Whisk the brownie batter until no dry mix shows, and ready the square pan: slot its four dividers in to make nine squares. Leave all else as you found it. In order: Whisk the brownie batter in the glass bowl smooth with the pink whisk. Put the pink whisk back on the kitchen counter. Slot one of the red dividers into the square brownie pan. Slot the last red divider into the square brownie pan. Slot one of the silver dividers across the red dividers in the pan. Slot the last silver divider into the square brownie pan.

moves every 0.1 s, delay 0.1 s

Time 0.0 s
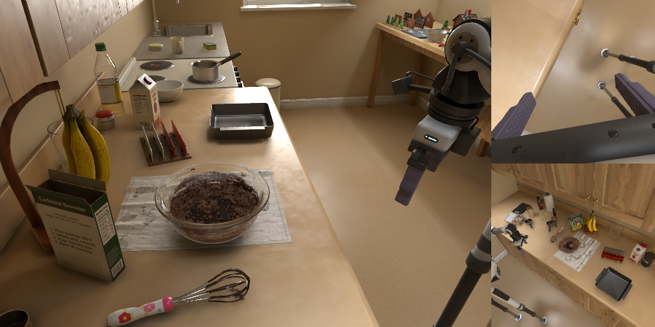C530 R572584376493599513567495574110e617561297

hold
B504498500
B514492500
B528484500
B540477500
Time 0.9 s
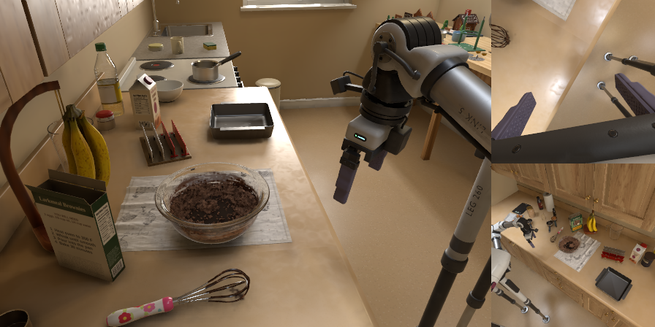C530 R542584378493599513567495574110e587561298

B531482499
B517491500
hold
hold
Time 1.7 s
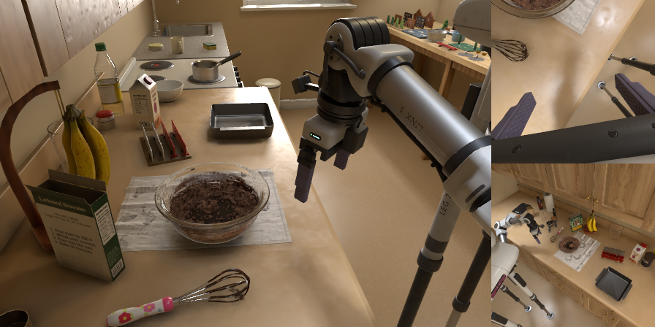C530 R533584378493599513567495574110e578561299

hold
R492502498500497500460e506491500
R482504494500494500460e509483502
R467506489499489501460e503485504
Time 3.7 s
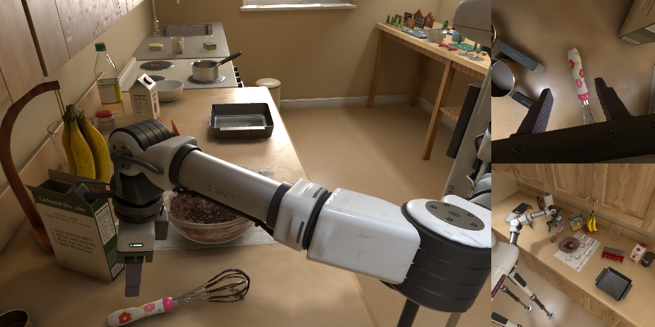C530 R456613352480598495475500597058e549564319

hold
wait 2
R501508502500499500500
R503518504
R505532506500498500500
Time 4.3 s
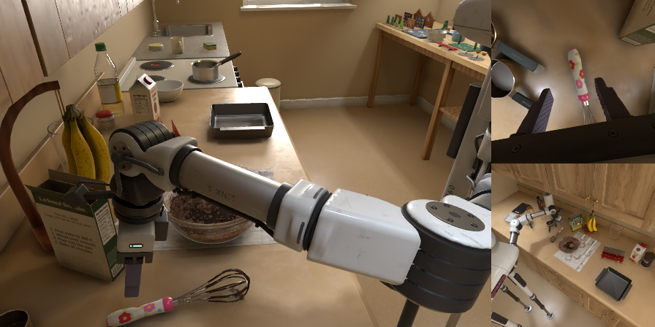C530 R456615352480598495474500597058e550566318

R505541506
R501543504500499500500
R496538501e496522499
R495530500
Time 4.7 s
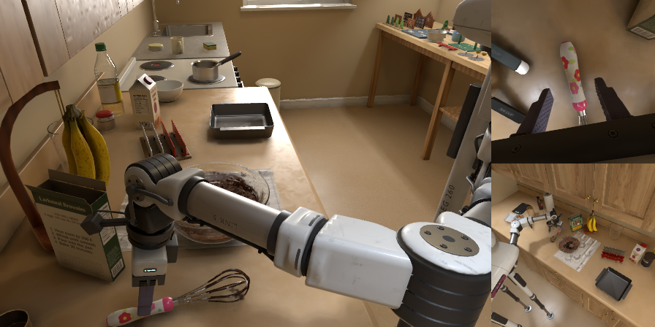C530 R457631354480598494473500596058e549574316

R496522499
R498511499
R499504499
hold
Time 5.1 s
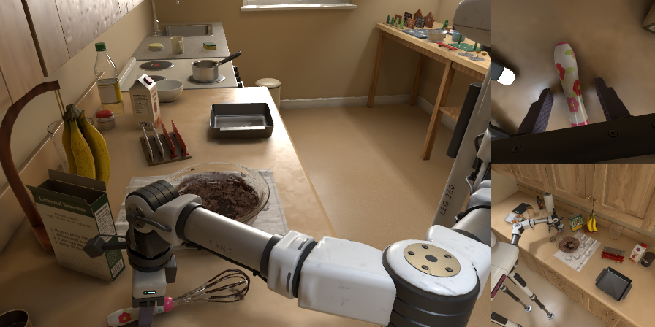C530 R456639354480598495473500596058e548577317

R500499500500499500460
R500499500500499500460
R500500500500500500460
R500500500500500500460
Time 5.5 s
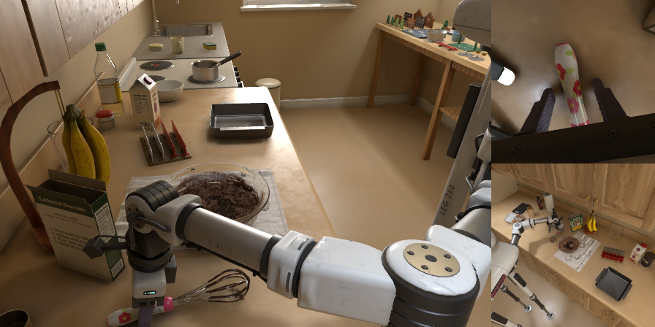C530 R456639354480598494472500596038e548577317

R500500500500500500461
hold
hold
hold
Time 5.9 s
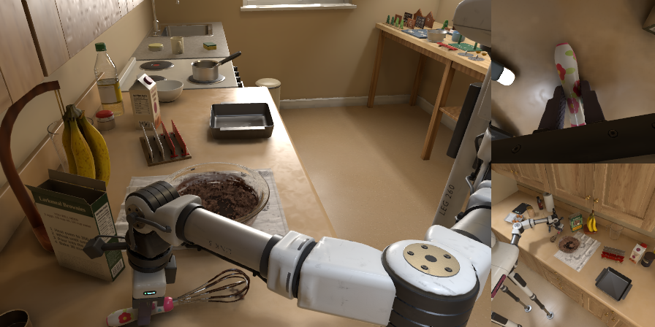C530 R456639354480598494472500596022e548577317

hold
hold
R500492500
R500482500
R500467501499500502500
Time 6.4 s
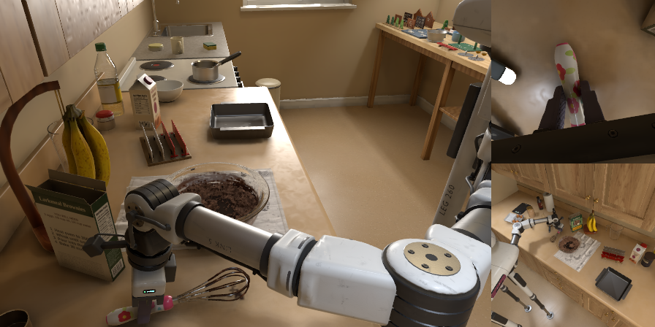C530 R456637354480598494472500596022e548577317

R499455503498500505500
R498444505497501509500
R498440508497501513500
R498438512496501516500
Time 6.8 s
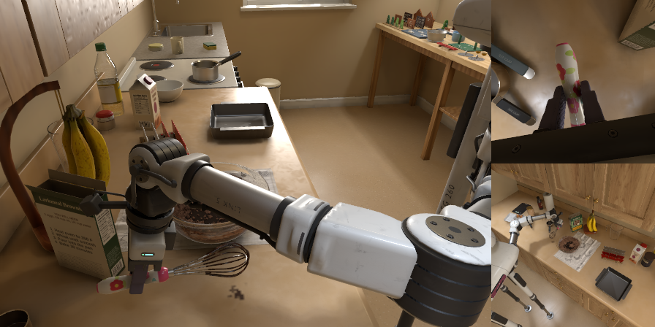C530 R455617355471595492473500596022e550568317

R498438516496501517500
R498443527495501518500e507479503
R498449536494500520500e499490506
R497457546494501522500e492495511
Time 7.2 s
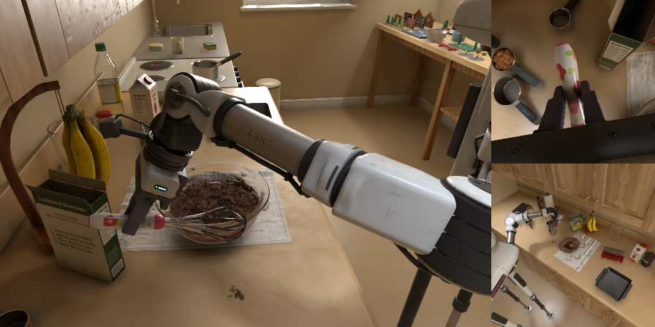C530 R454590366444582485474500597022e554555317

R497464553494501522500e485500516
R499469556494501522500e480502521
R502472557494501522500e478504524
R506476558494501523500e480498528
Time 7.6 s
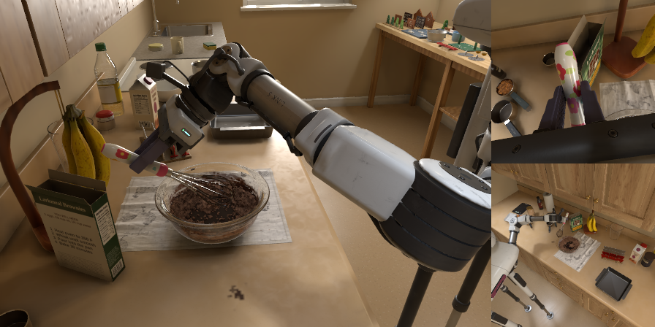C530 R453577386424561480475500597022e549555323

R510485556494500525500e482494530
R514506546493500525500
R516527532494501522500
R512538517496501514500e489510512
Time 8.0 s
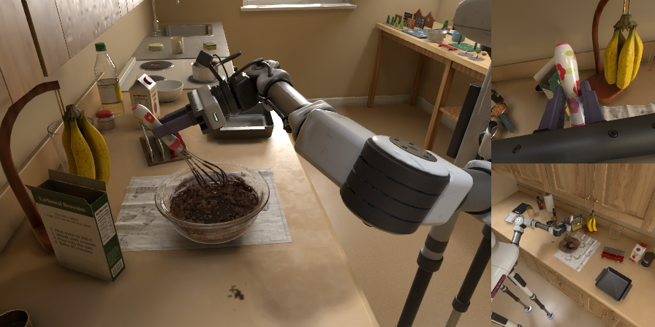C530 R459577408406526477476500597022e540556336

R506538507498500507500e492508508
R502531502e494508505
R500523500e496509502
R499512499
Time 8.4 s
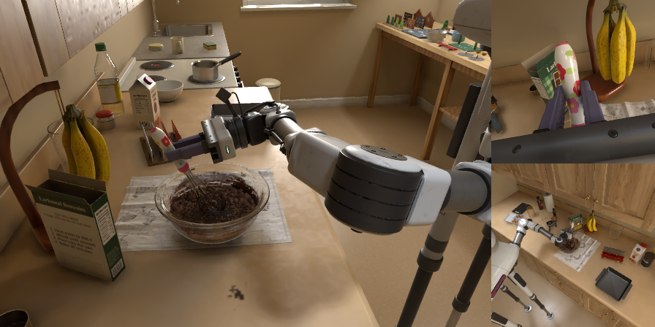C530 R461590410405519477476500597022e537559338

hold
R500500500
hold
hold
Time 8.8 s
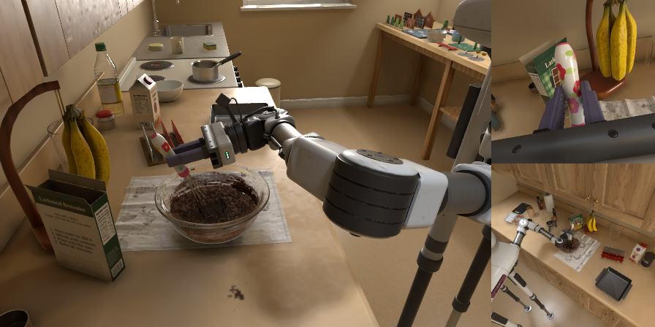C530 R461591410405520477476500597022e537560339

hold
R495506501
R494512498
R510510481
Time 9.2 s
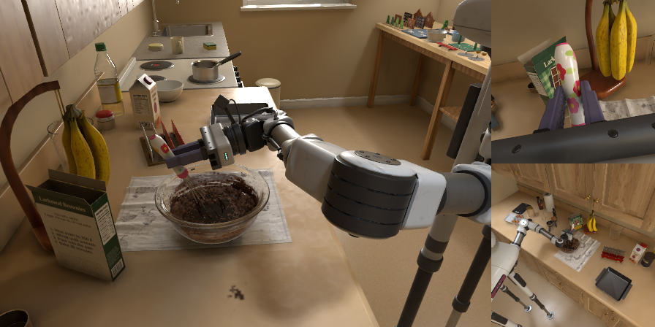C530 R460593411405520476476500597022e537561339

R532503468
R548497494e509491489
R543494535e487492527
R501494568e469501561
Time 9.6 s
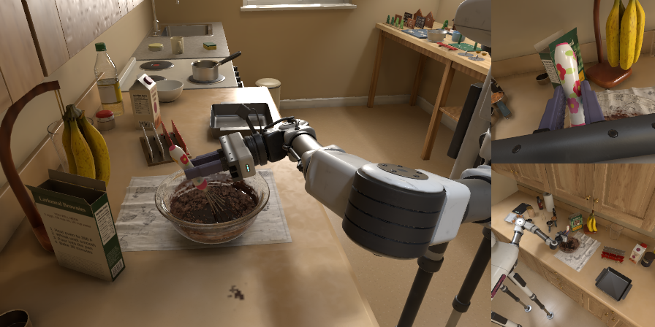C530 R475593409405519477477500597022e539559336

R455496572e468509570
R424497527e484510534
R421497470e503506486
R461498421e525498438
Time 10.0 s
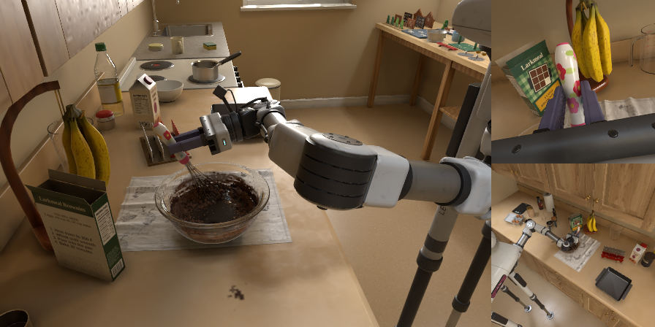C530 R454593424405520475475501597022e531562354

R514500407e543490418
R565500442e542485437
R588500495e519487479
R565500551e480496535
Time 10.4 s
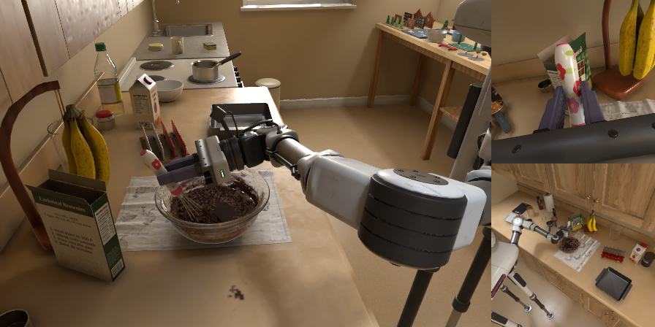C530 R464592396405520478477499597022e544559327

R524500585e456503575
R469500581e459510578
R424498550e476513553
R416498489e497509501
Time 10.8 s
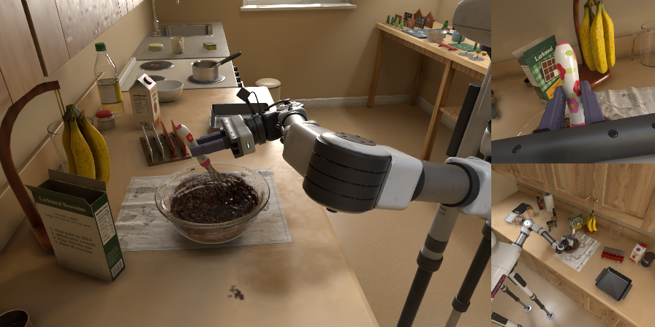C530 R466592425405520476475501597022e533560349

R439499433e517501453
R494499409e536492424
R550500419e548486423
R581501475e529486462
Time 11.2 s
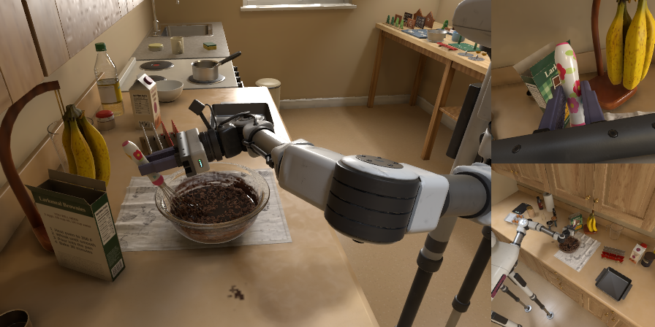C530 R451593401405520477476500597022e538561337

R584501536e492492517
R539500579e462500564
R482499592e455510586
R435499556e472512559
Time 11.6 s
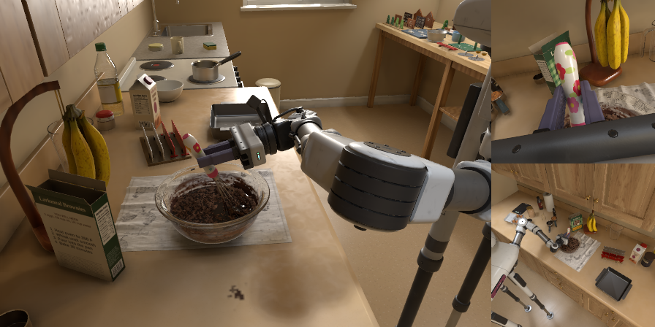C530 R474592417405520477476500597022e538557338

R413499503e492510513
R436498443e513503461
R482499407e535493424
R540500420e545486423
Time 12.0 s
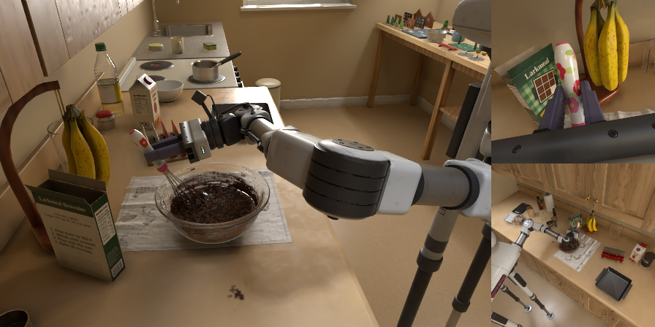C530 R447593412405520476476500597022e533561348

R582501461e537485451
R580501526e499490507
R550500576e463500562
R492500589e454508582
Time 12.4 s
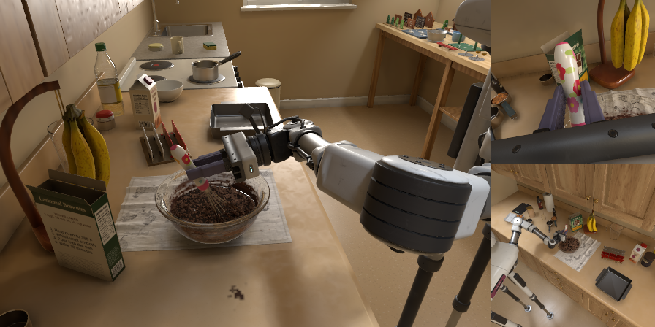C530 R476592410405519477477500597022e539556337

R438500570e467513570
R416499512501500500500e488513521
R426498453e508506471
R479500418e528495434
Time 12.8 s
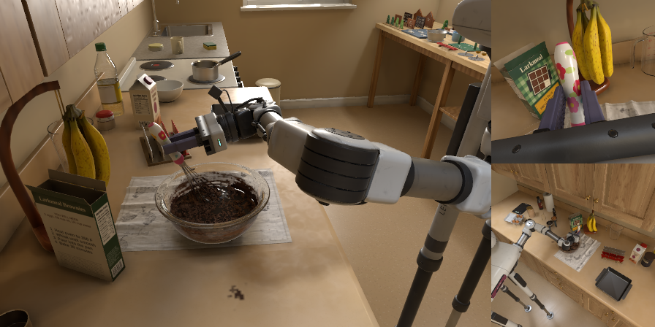C530 R448593418405520476475500597022e533561349

R540504418e544487423
R574505471e527488461
R573504534e492495518
R523503569e467504557
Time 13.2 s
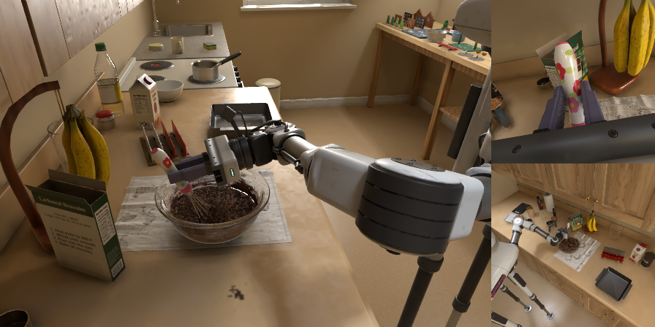C530 R467593401404519478477499597022e544557329

R464502568e465512565
R439501519e485510526
R448500462e509504475
R492499440e524495450
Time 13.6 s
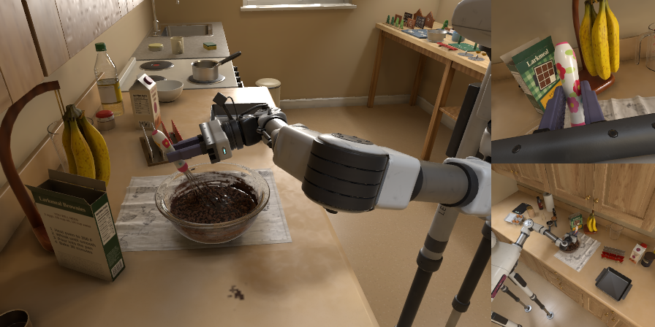C530 R456595418405520476475500597022e533560349

R540500456e527489455
R547500503
R522500542
R485500541
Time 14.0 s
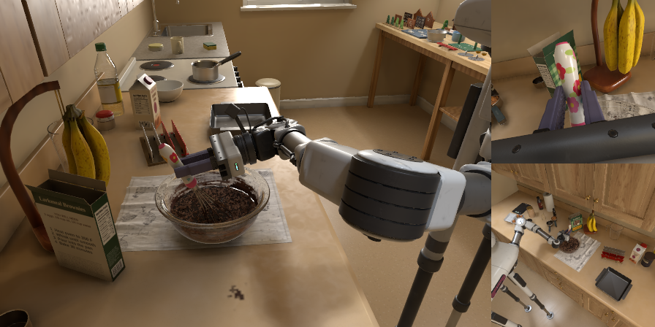C530 R466594408405519477477500597022e541557334

R460500511
R472499472e509498482
R503500450e524491458
R536500474e518491471
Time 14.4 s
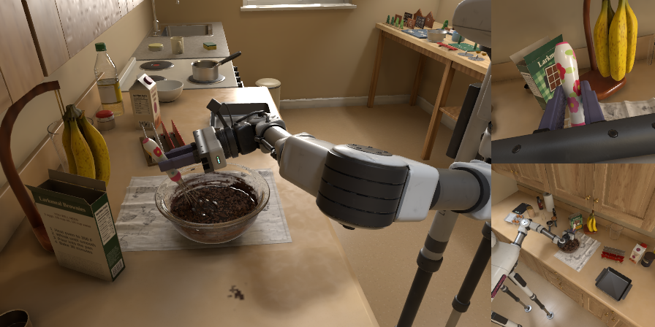C530 R458595406405520477476500597022e539558336

R552500517499500500500e498495507
R521500551e478502541
R472499558e472510555
R446500518e487508524
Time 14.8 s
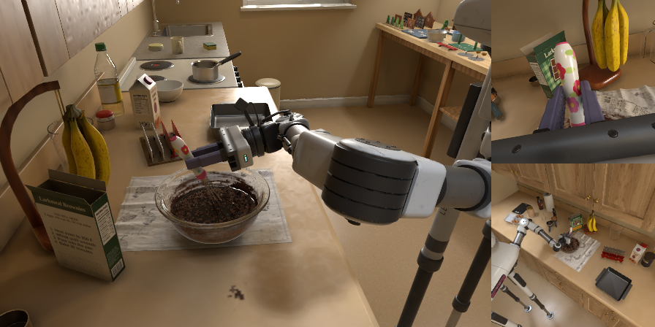C530 R467594417405519476476501597022e537557341

R447499466e508503478
R466498452e514500466
R486499475
hold
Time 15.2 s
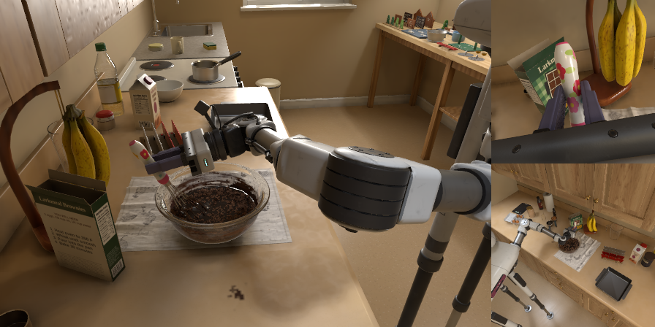C530 R450595408405520477476501597022e537560340

hold
hold
hold
hold
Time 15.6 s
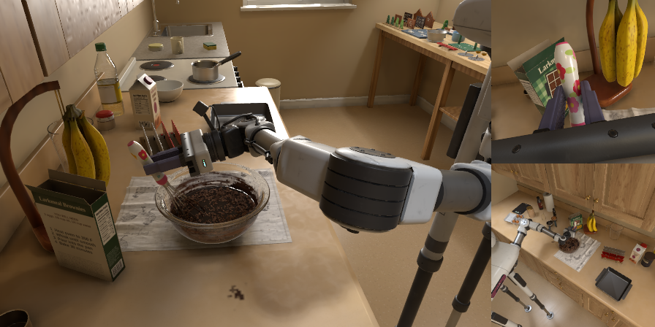C530 R449595408405520476476501597022e536560340

hold
hold
hold
R520500511
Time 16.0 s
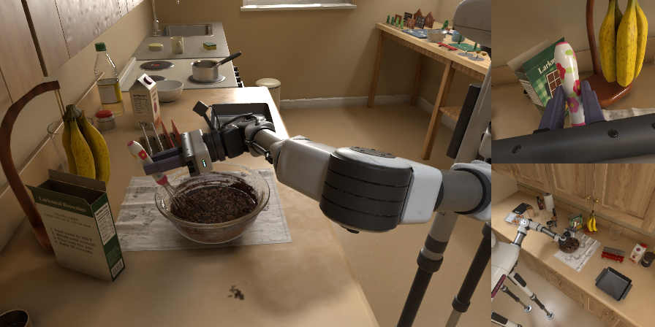C530 R449595408405520476476501597022e536560340

R541500519501500500500
R557500514e502492501
R558500496
R534498466
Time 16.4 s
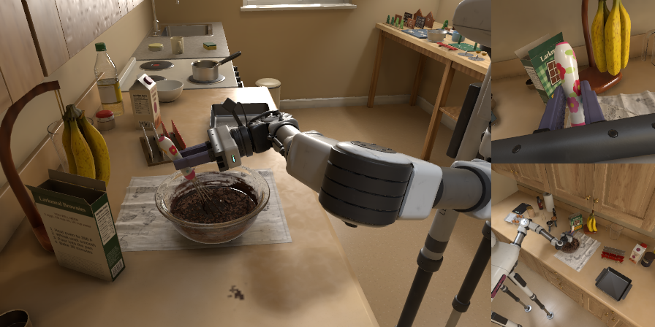C530 R467595413405520477477500597022e536558341

R499496444
R453494457e518499473
R423494492e491506510
R433496547e465511552
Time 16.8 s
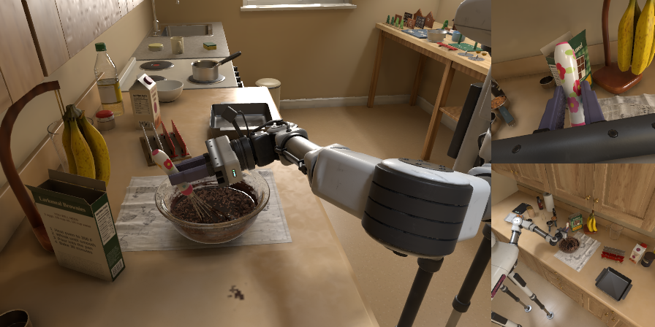C530 R455592398405520476476500597022e543557331

R470498585e459511575
R529499585e472504564
R574500553e490496532
R585501491e511488480
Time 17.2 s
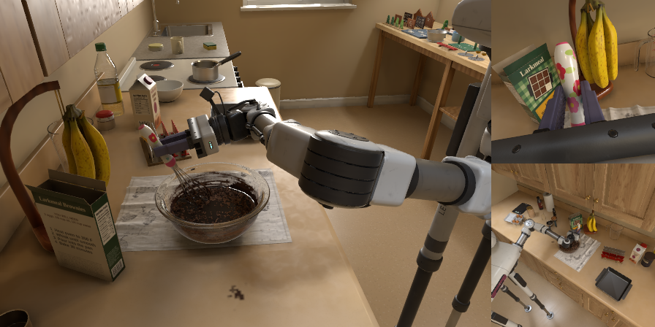C530 R461592427405520477476500597022e532559353

R566501437
R511502412
R457501420e538499439
R422500469e504507489
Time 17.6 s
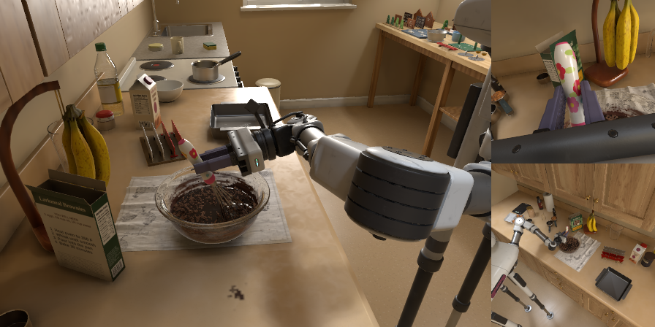C530 R468592398405520477476499597022e546556327

R418498526e470514538
R454498576e456514570
R503499593e465507575
R559499567
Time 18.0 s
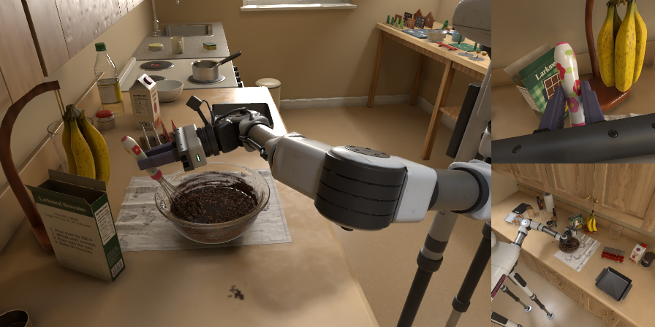C530 R449593420405520476476500597022e532561350

R589501519
R574501460
R539501420e539487426
R485501416e542492429
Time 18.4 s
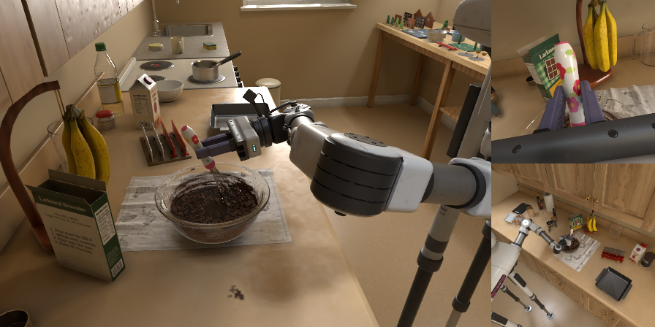C530 R476592410405520477477499597022e539557337

R436500438e526502458
R416499492e489511510
R425499549e461515556
R474498585e458511574
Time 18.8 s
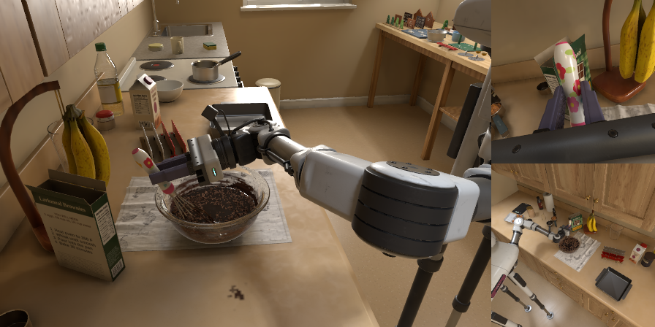C530 R451592400405520476476500597022e543558329

R528499590e471505568
R572500548e491497528
R590501492e510489482
R560501438e529487439
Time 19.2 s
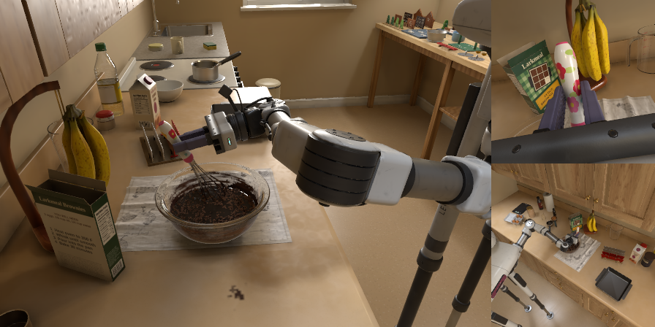C530 R471592424405520477477500597022e533559349

R514501408e546490418
R460501423e537499439
R421499463e507508485
R418499522e472513536
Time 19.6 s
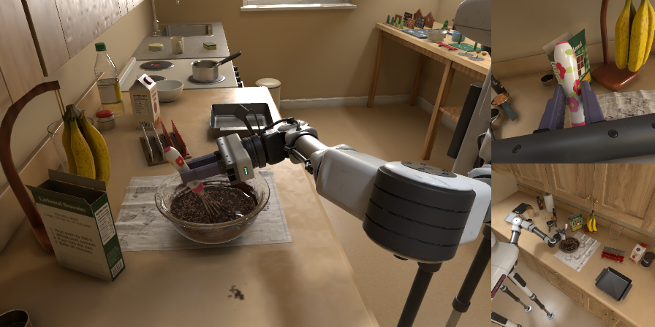C530 R465592396405520477476499597022e545557327

R444499573e456514571
R503500586e465508568
R561503565e484499541
R579504507
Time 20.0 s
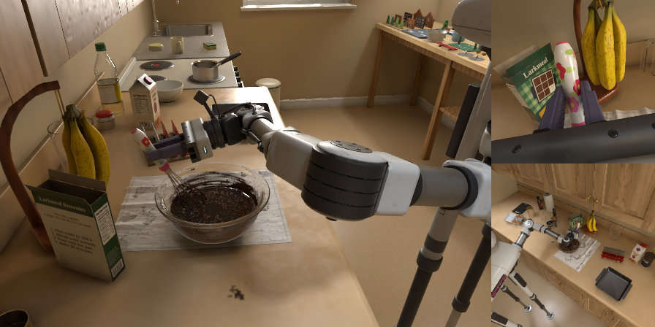C530 R453593421405520476476500597022e533562348

R563504448
R511504426
R457503439e525499456
R436502488e497505502
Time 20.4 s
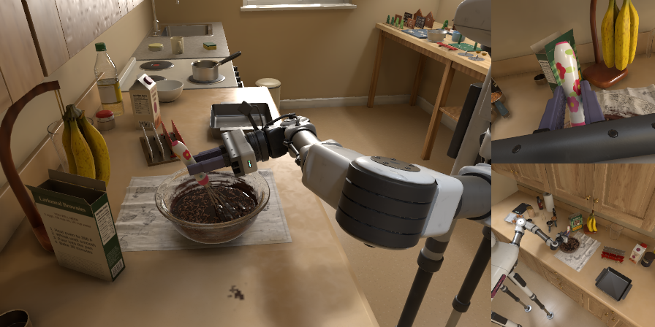C530 R465594401405520477476499597022e542560331

R448500542e472510545
R493500561e472507551
R541500545e487499530
R551500502e505494493
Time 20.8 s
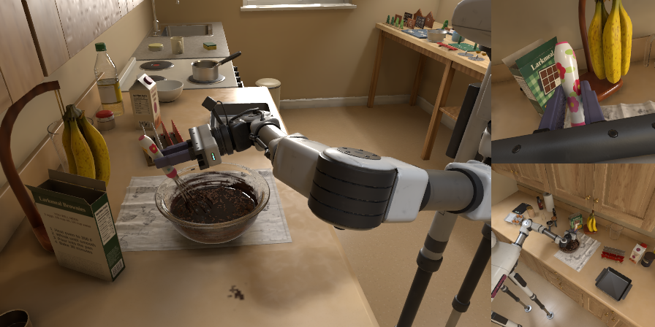C530 R456595417405520476476500597022e534562344

R527499460e520493462
R489501456e518498465
R461500481e503503493
R465500520e486506523
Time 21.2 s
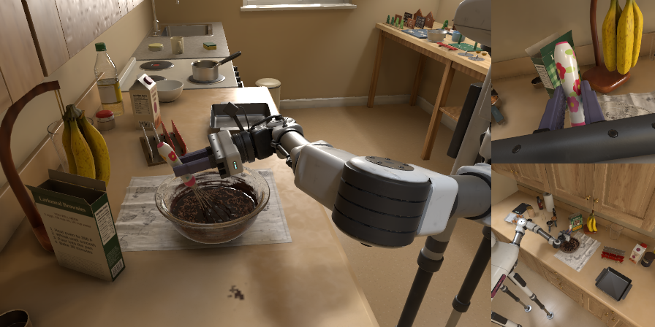C530 R459594406405520476476500597022e539561336

R490500548e479505541
R527500537
R555500502
R539499461
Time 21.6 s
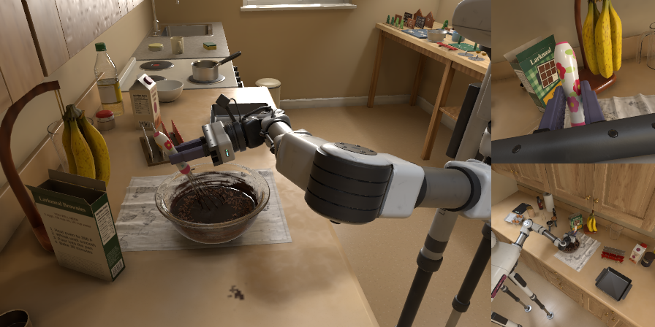C530 R463595419405520477476500597022e533562346

R498500436e531493446
R458500458e516499472
R438499505e488507517
R450499528
